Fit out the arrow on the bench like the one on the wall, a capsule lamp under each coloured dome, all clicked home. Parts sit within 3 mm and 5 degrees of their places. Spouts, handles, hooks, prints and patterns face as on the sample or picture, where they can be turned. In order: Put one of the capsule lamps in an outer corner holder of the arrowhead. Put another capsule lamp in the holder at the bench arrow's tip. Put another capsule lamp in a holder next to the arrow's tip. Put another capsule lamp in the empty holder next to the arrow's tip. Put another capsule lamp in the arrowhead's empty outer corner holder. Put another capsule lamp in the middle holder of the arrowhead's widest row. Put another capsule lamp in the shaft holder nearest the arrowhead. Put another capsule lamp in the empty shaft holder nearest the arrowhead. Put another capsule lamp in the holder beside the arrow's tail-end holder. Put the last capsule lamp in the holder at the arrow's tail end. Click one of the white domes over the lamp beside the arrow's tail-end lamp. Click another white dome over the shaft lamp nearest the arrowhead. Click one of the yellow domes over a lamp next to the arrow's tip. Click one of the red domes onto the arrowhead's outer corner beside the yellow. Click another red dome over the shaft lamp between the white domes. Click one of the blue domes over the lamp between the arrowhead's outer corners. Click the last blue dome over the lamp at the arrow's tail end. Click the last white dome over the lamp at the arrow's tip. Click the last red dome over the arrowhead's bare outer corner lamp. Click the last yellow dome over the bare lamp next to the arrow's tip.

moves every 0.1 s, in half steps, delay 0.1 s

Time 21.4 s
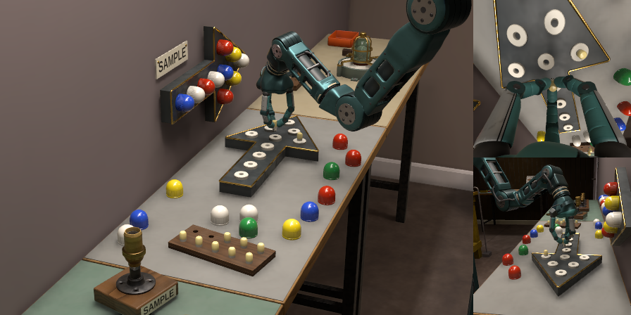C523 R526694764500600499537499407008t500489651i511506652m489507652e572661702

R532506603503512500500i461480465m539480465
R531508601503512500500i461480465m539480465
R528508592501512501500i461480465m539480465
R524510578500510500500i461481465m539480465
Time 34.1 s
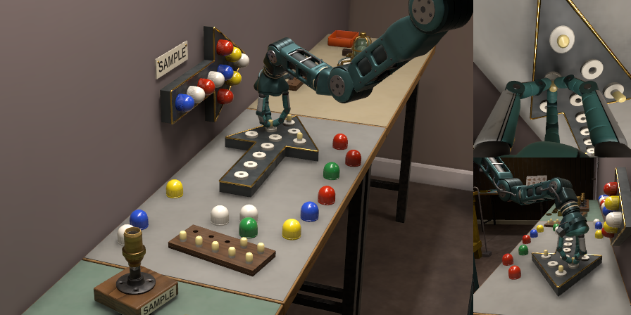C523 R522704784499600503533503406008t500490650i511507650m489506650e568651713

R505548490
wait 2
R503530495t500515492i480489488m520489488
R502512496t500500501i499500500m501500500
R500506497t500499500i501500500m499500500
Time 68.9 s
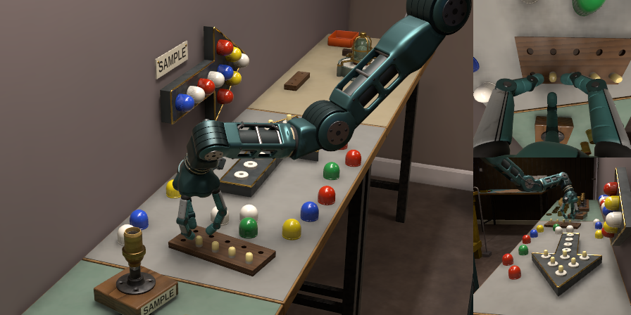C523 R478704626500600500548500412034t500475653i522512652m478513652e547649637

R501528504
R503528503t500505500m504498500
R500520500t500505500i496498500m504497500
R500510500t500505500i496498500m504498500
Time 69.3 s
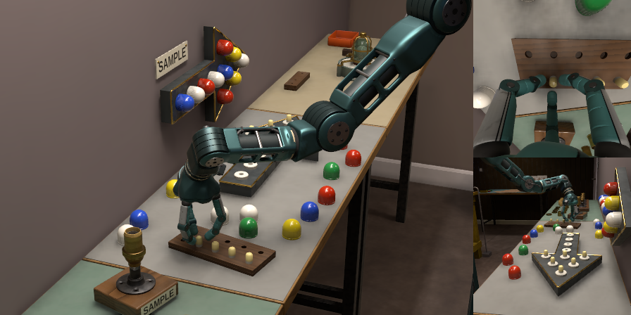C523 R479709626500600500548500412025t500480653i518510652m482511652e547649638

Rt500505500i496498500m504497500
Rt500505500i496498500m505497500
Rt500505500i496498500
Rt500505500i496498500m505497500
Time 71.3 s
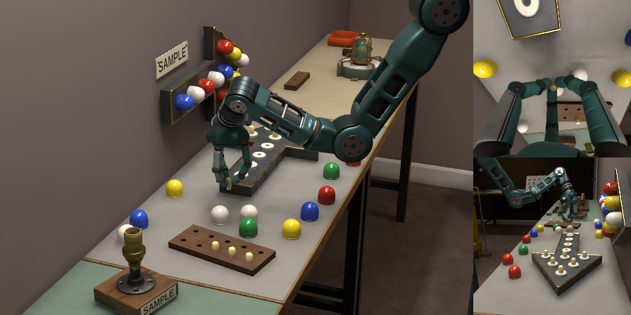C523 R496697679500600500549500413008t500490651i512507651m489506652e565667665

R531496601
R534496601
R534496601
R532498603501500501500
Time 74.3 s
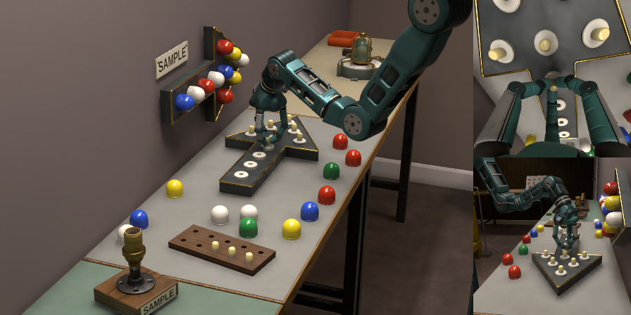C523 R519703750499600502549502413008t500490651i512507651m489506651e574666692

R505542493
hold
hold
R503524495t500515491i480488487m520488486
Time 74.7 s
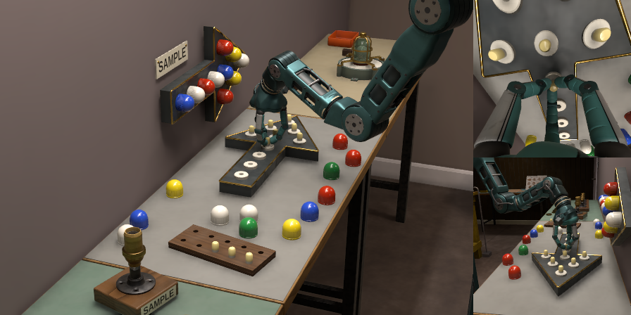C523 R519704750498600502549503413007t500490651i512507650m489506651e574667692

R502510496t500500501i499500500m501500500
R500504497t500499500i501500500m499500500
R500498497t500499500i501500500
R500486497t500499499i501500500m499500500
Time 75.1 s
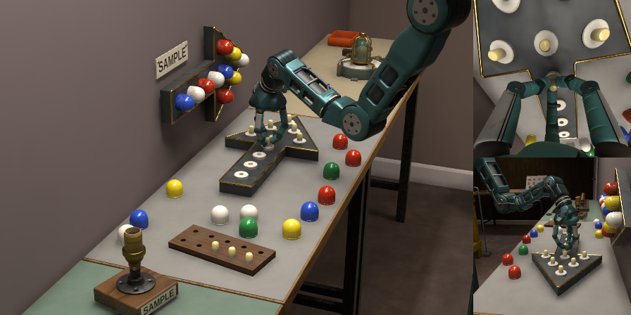C523 R519703750500600501549501413011t500488652i514508651m488507652e574667692

R499476493t500498499i501501499m499501499
R494474476t500490500i508504500m492505500
R489482454t500488501i508505501
R483490430500498500500i506504501m493504501
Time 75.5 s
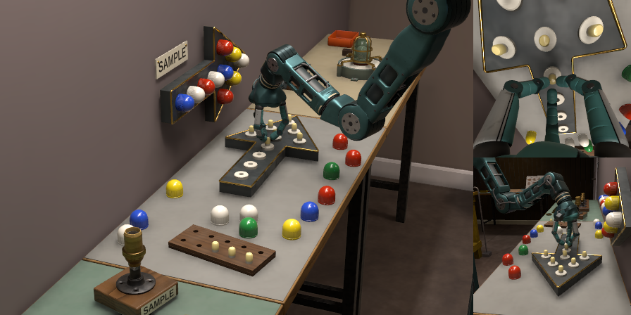C523 R518699748500600500549500413017t500485651i515509651m486508651e573666692

R480494414
R476496401499498499500m498501501
R475498396499498499500
R475498396
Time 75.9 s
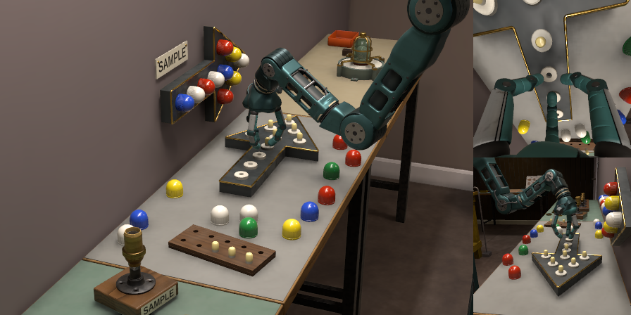C523 R513698728500600501550500413033t500475652i522512652m479512652e573670681

R477500395499498501500
R477500395i500500501
R477502395499498499500
R475502396
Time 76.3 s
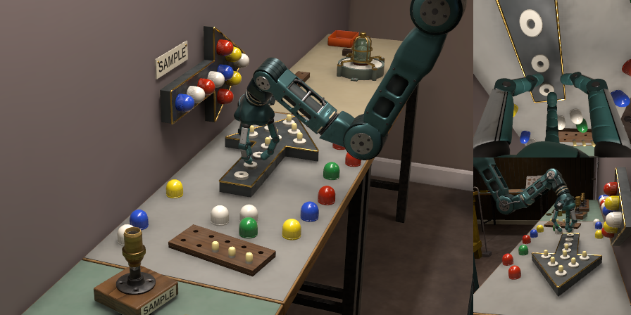C523 R508697705500600501551501414034t500475652i522513652m478513653e573671672

R474502395500498500500
R474502395499498501500
R475502396
R475504396499498499500
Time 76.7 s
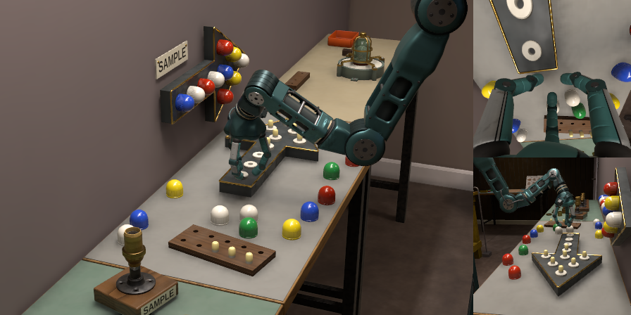C523 R503698685500600501552501415034t500475652i522513653m478513653e571671666

R475504396499496499500
R475504396
R477506395
R475506396499498501500
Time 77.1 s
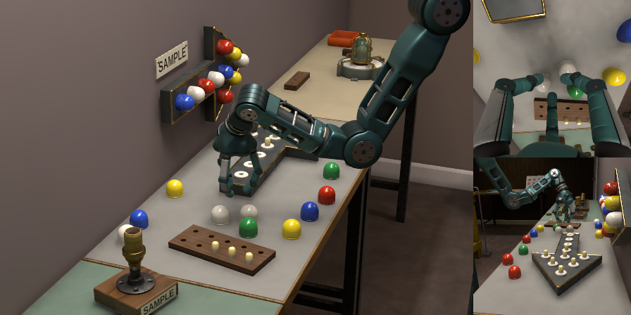C523 R497699660500600500554500416034t500475652i522513653m478513653e565667655

R475506396
R476506398500498500500
R476508398
R479510407500498500500
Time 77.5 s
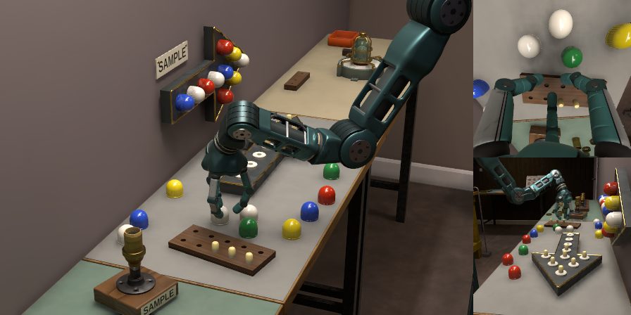C523 R491700637500600501555501416034t500475652i522513653m478513653e559661644

R482510422
R487510443499498501500
R491512463
R497510481
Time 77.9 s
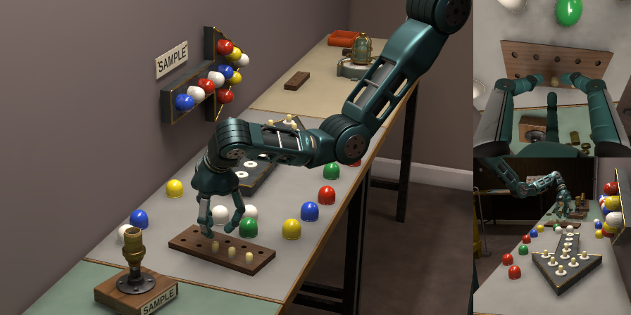C523 R488702623500600501556501417034t500475652i522513653m478513653e555657638

R498506494
hold
hold
hold
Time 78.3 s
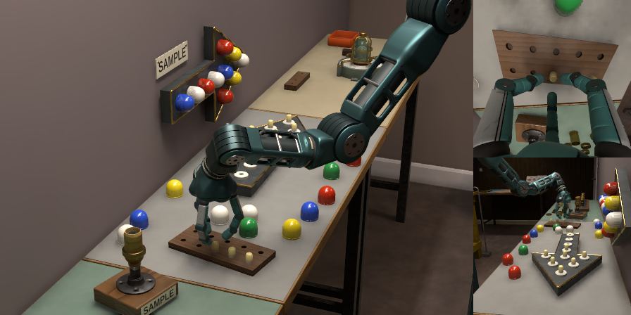C523 R487704620500600500556501417034t500475652i522513653m478513653e555656636

R503514503t500504500i495497500m505497500
R503528503
R501530501t500504501i495497500
R500520500t500504500i495497499m505497499
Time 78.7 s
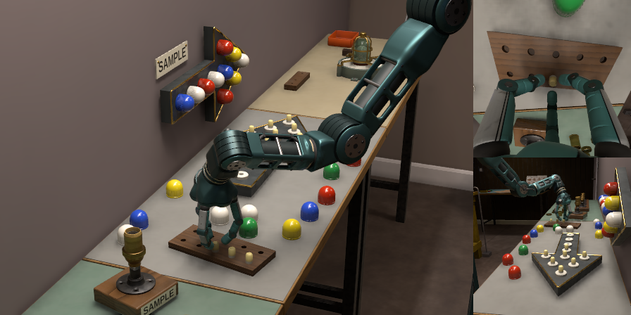C523 R488708620500600501556500417025t500478652i517510653m482510653e555656637

Rt500505500i495497500m505497500
R500502500t500506500i495497500
Rt500505500i496497500m504498500
Rt500505500i495497500m505497500
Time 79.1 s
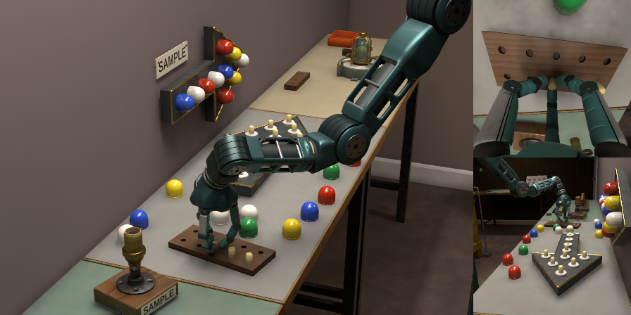C523 R488710620500600500556500417014t500484653i513507653m487508653e555657637

Rt500505500i499500500m501500500
R499498501t500501500i498499499m502499499
R499490501t500512493i482490488m517490489
R500478503t500523485i468482475m531482476
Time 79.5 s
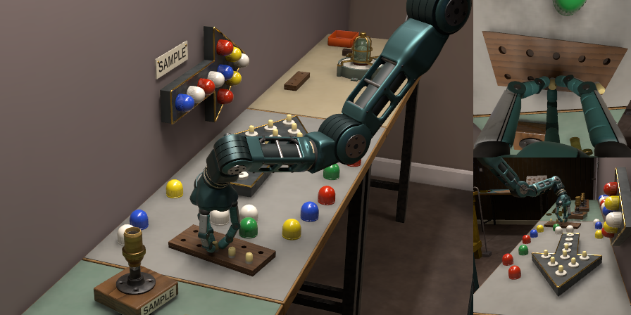C523 R488709620500600500556500417013t500486653i513507654m487508653e555656637

R505476517t500531477i461477463m539478464
R510480539i462478464
R513482563t500529479
R516484582
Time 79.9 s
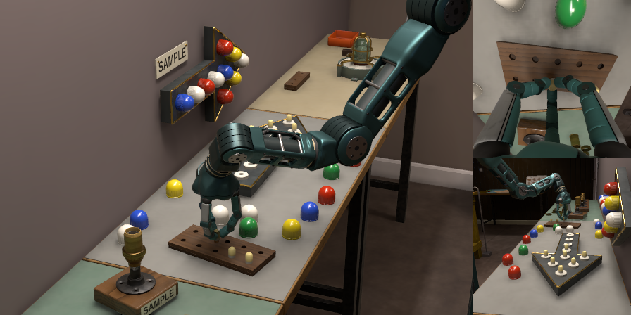C523 R489704628500600500556501417008t500489651i511506652m488507652e558660641

R520486595
R522488601
R522488601
R522490601
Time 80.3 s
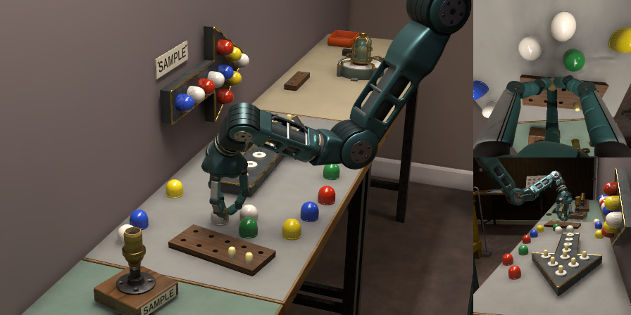C523 R493701646500600500556500417008t500489651i511506652m488507652e562665649

R522490603
R522492601
R521492602
R522492603
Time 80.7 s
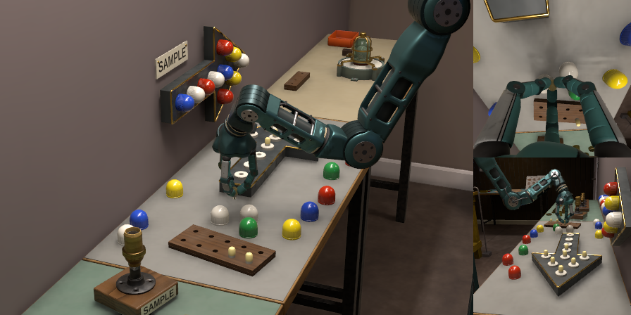C523 R498699668500600500556500417008t500489651i511506652m488507652e568669659

R522492603
R521492602
R522494601
R524494602
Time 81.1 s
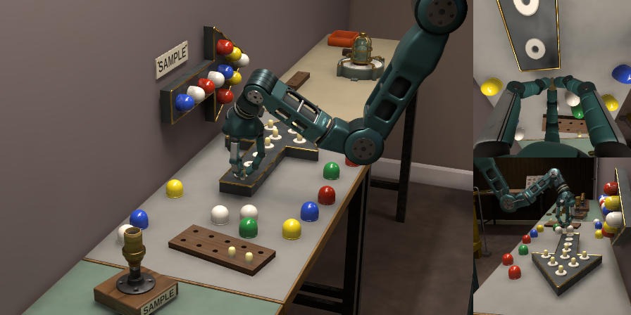C523 R504698693500600500556500417008t500489651i511506652m488507652e571671669

R522494603
R519494603t500528480i462479465m538479464
R521496602i462480465m538479464
R521498599i462480465m538479464
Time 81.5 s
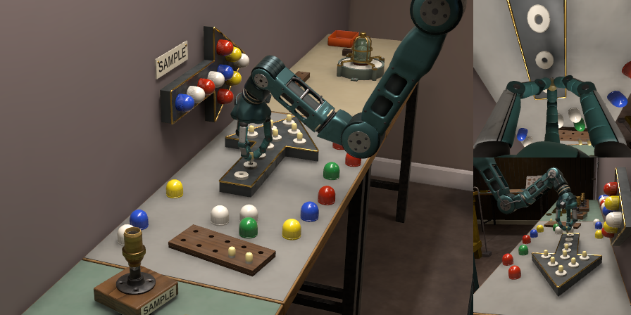C523 R508696713500600500556500417008t500489651i511506652m488507652e572670676

R520500589i462480465m538479464
R518502575i462480465m538479464
R512506556i462480465m538479464
R506508537i462480465m538479464
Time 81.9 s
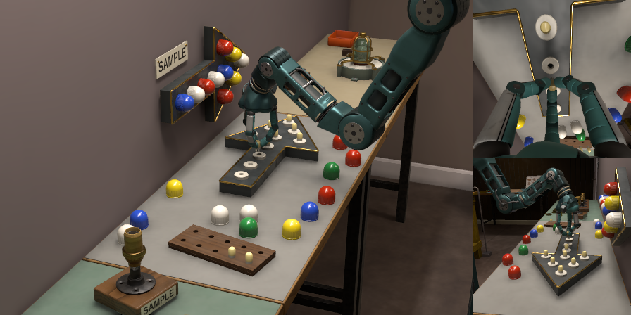C523 R513697732500600500556500417008t500489651i511506652m488507652e572668685

R503508519500500500500i462480465m538479464
R501506504i462480465m539479464
Ri462480465m539479464
R501502499i462480465m539479464
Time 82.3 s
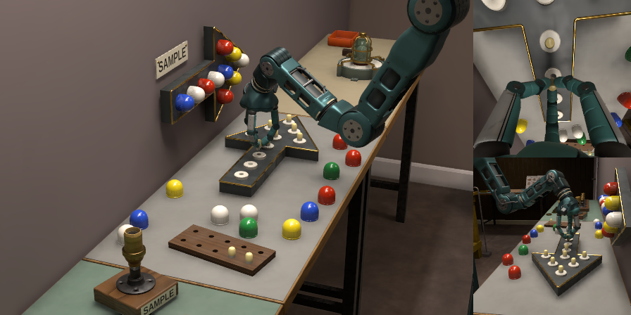C523 R513698735500600500556500417008t500489651i511506652m488507652e572668686

Ri462480465m539479464
R500500500i462480465m539479464
R500500500i462480465m539479464
R501506499i462480465m539479464
R503512497i462480465m539479464
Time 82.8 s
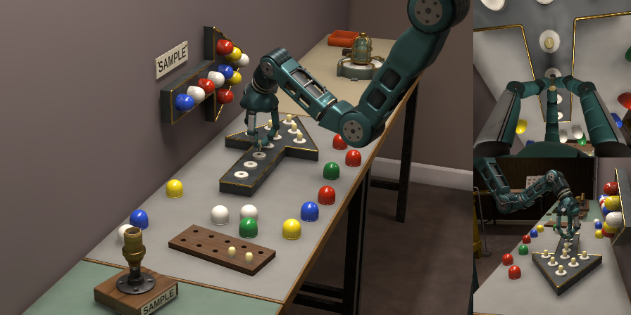C523 R513699735500600500556500417008t500489651i511506652m488507652e573668686

R503516497i461480465m539479464
R500518500i461480465m539479464
R500520500i461480465m539479464
R503520500i461481465m539479464
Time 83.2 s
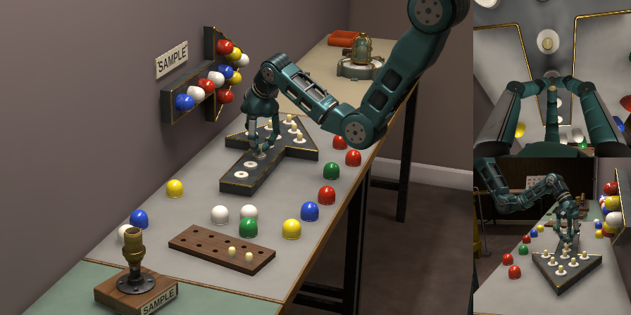C523 R513703735500600500556500417008t500489651i511506652m489507652e574669685

R503522497i461481465m539479464
R504528496t500528481i461481465m539480465
R504536496i461481465m539480465
R506542495t500529480
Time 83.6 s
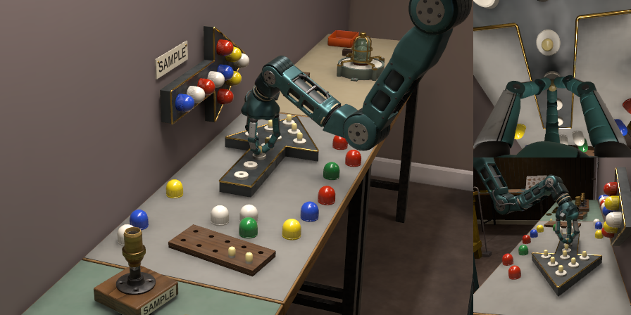C523 R514703735498600501556502417008t500489651i510506652m489507652e575669685

hold
R506540495
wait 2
R504524496t500516491i479488486m521488486
R501510499t500501500i499500500m501500500
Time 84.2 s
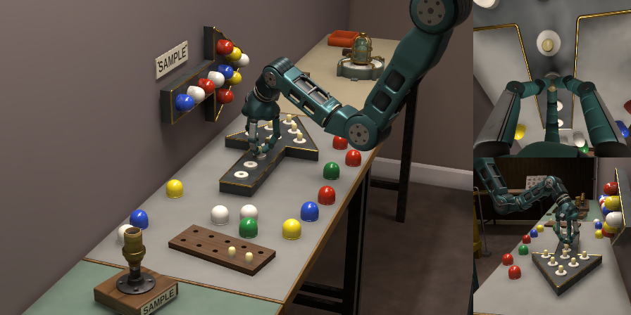C523 R514704735498600502556503417008t500489651i510506651m489507651e575669684

R500504500t500499500i501500500m499500500
R501498499t500499500i501500500
R501486499t500498499i501500499m499500499
R500476494t500498499i501501499m499501499
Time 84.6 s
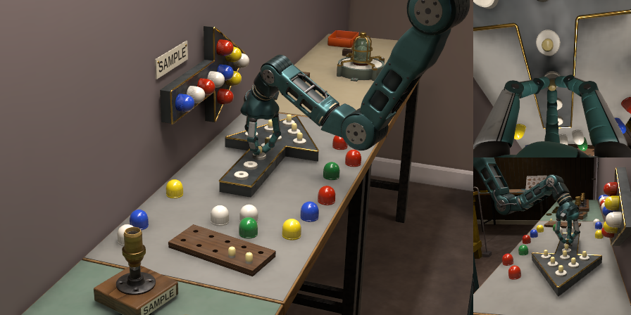C523 R514703735500600500556500417013t500486652i513507652m486508652e574669685

R496474477t500491500i508505500m493504500
R494482454t500490501i509505501m492505501
R490488429
R487494410
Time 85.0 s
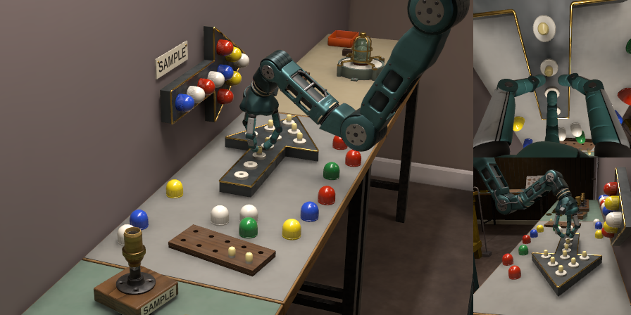C523 R512698726500600500556500417031t500476652i520512652m480512652e574670681

R486496400
R488498396
R485500393
R485500393
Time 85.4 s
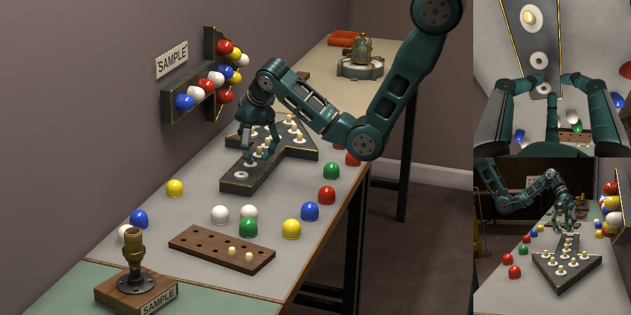C523 R510697706500600501556501417033t500475652i521512653m478513652e575671675

R487500394
R485502396
R484504394
R485502393
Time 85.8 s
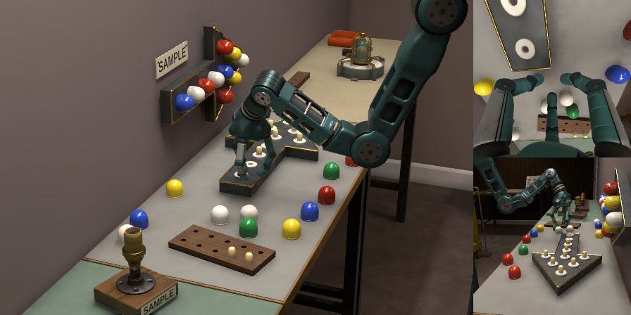C523 R506698683500600501556501417033t500475652i521512653m478513652e574672666

R487502394
R487504394
R487506394
R485506396
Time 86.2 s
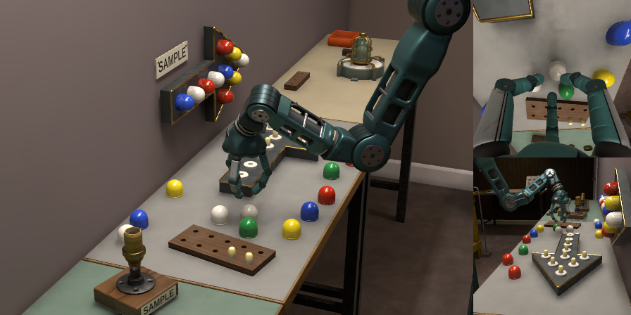C523 R503698660500600501556501417033t500475652i521512653m478513652e571670658

R485506396
R487506394
R487506394
R486508397
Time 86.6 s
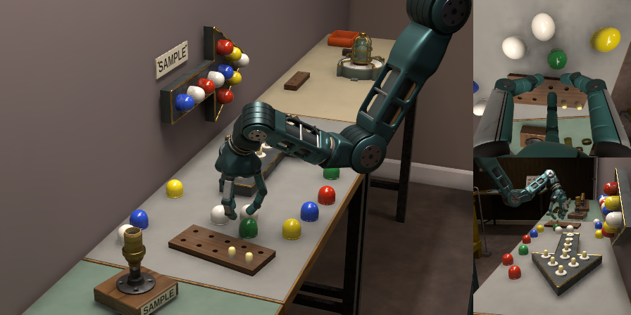C523 R499700634500600501556501417033t500475652i521512653m478513652e565666645

R487510407
R489510421
R492512443
R494512463
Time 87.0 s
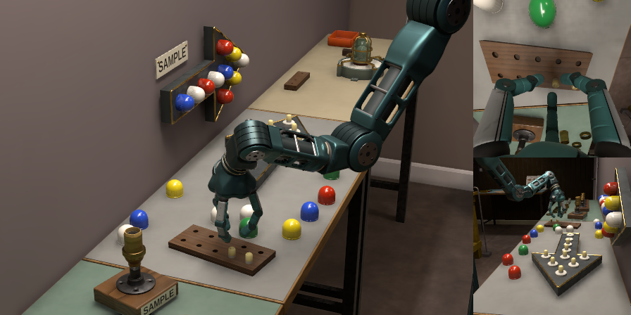C523 R497702617500600501556500417033t500475652i521512653m478513652e561660636

R497510481
hold
R500502500
R501502501
hold
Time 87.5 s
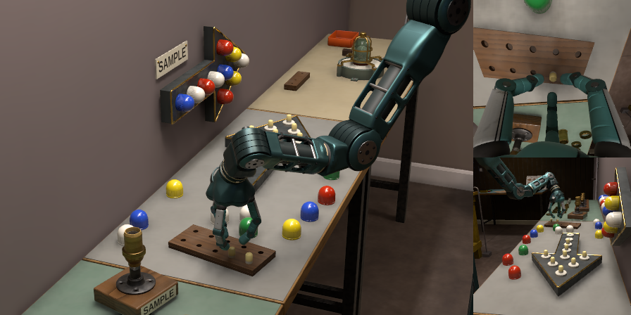C523 R496704614500600500556500417033t500475652i521512653m478513652e561659635

hold
R500514503t500502501i497498500m502499500
R501528504t500504501i495497500m504497500
R503530503t500504500
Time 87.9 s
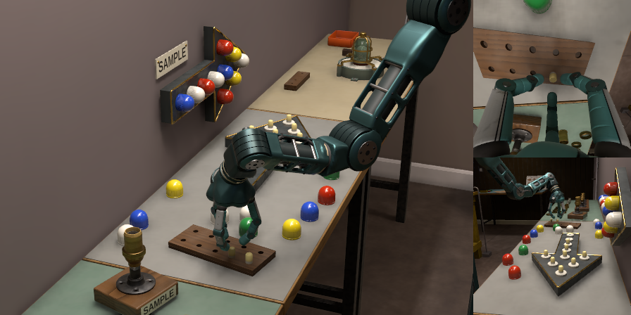C523 R497705615500600500556500417033t500475652i521512653m478512652e561660635

R500520500t500506500i495497500m504497500
Rt500506500i495497500m505497500
R500502500t500505500i495497500
Rt500506500i495497500m505497500
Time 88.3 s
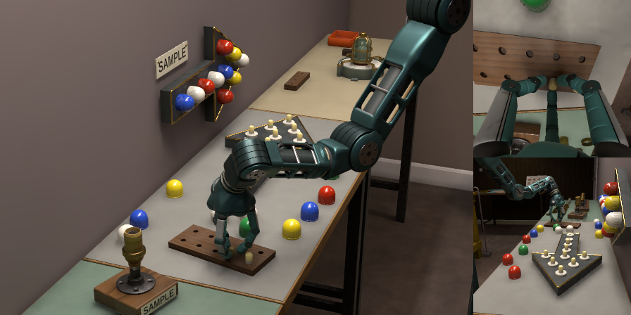C523 R497710615500600500556500417020t500482653i515509653m483510653e562660636

Rt500506500i495497500m505497500
Rt500505500i499499500m501500500
R500498500t500506497i491495495m508495496
R500490500t500518489i476486483m524486484
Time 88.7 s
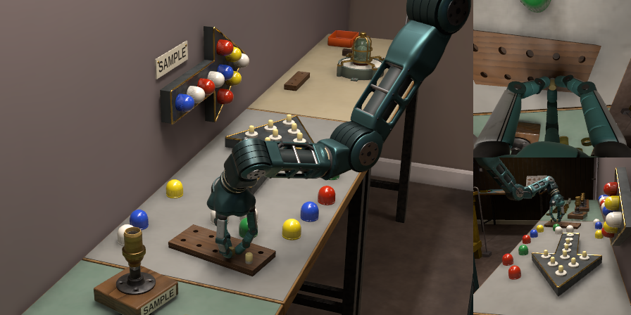C523 R497709615500600500556500417012t500487653i513507654m486508654e562660636

R500478503t500528480i464479468m536479469
R500474518t500530478i462478464m539478464
R505476539
R508480563
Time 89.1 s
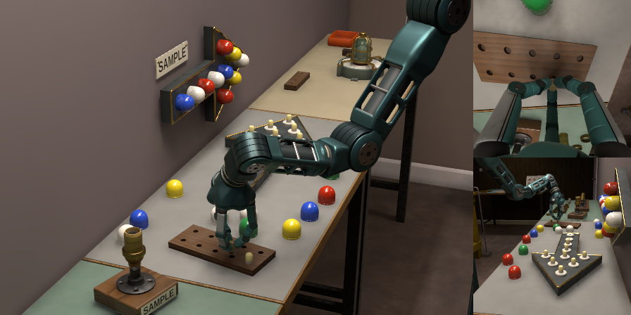C523 R497705618500600500556500417008t500490651i511506652m487507652e562661638

R508480581t500528480
R508482594
R509482601
R509484604
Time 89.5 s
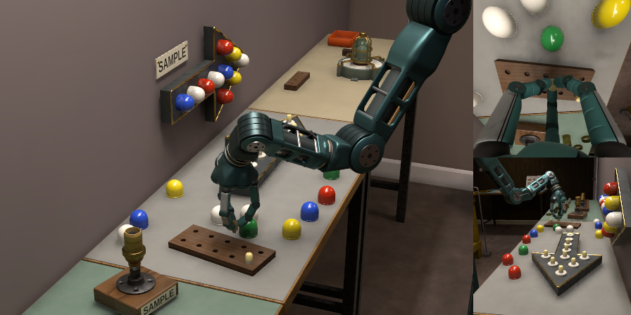C523 R499701635500600500556500417008t500490651i511506652m487507652e566666648

R509484604
R509486604
R509488604
R509488604
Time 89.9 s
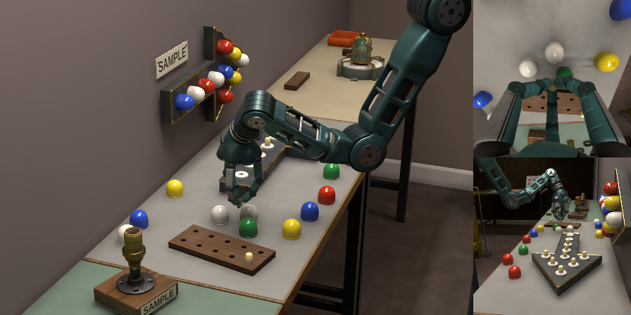C523 R501698658500600500556500417008t500490651i511506652m487507652e569669657

R509488604
R509490604i462480465m539479464
R509492604i462480464m539479463
R509494604i462480464m539479463
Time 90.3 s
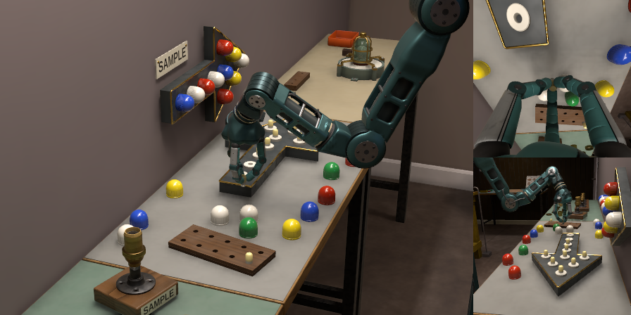C523 R503695681500600500556500417008t500490651i511506652m487507652e571670666

R509494604i462480465m539479464
R509496604t500527481i462480465m539479464
R508500600i462480465m539479464
R507504590i462480465m539479464
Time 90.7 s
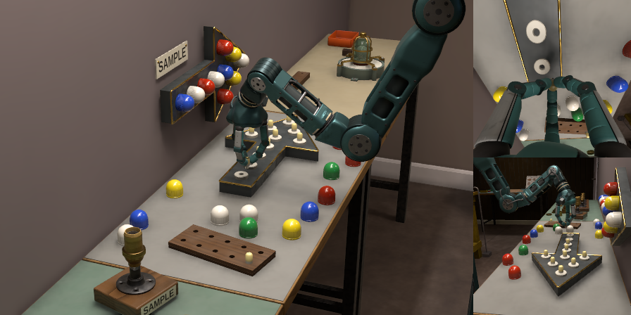C523 R506694703500600500556500417008t500490651i511506652m488507652e570669675

R508508576i462480465m539479464
R507514553i462480465m539479464
R502518533i462480465m539479464
R500514516i462480465m539479464
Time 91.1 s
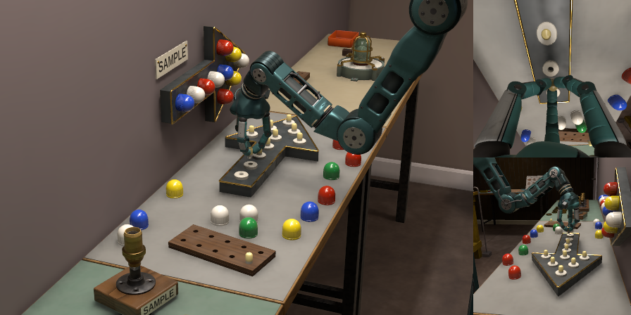C523 R507696717500600499556500417008t500490651i511506652m488507652e571669679

R501508504i461480465m539479464
Ri461481465m539479464
Ri461481465m539479464
Ri461481464m539479463
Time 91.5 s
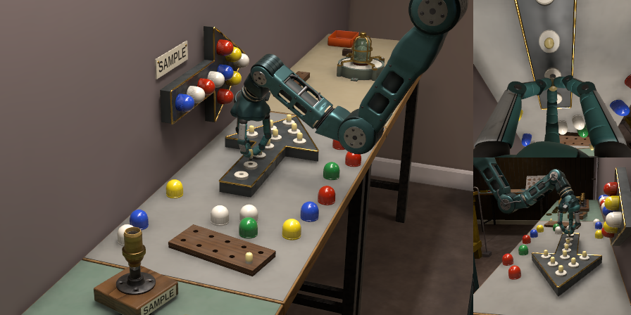C523 R507698719500600500556500417008t500490651i511506652m488507652e571669679

Ri461481464m539479463
Ri461481464m540480463
R500506500i461481464m540480463
R501514499i461481464m540480463
R501518499i461481464m540480463
R500518500i461481464m540480463
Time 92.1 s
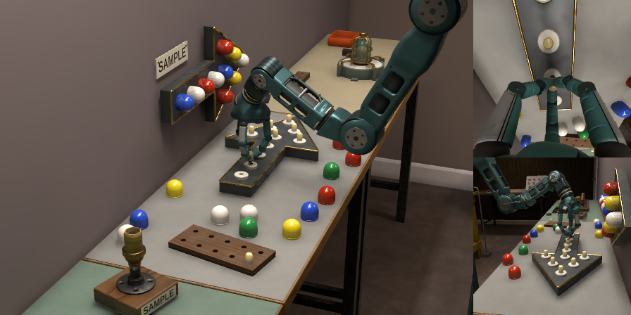C523 R507701719500600500556500417008t500490651i511506652m488507652e572670679

R500518500i461481464m540480463
R500520500i461481464m540480463
R502522496i461481464m540480463
R503530495i461482465m539480464
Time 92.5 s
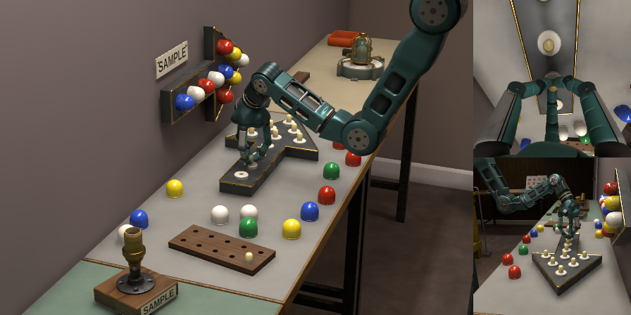C523 R507703719499600501556501417008t500490651i510506652m488507652e573670679

R503536495i461482465m539480464
R506542495t500528479m537478466
hold
R505540493
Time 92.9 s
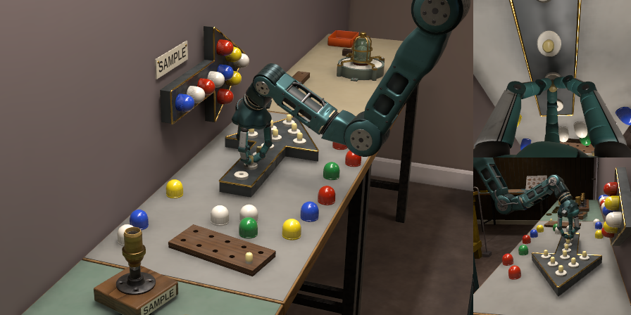C523 R508704719498600501556503417007t500490650i510506651m488507651e574670678

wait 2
R503524495t500515492i479488487m521488487
R500510494t500500501i499500500m501500500
R499504496t500499500i501500500m499500500
R499498496t500499500
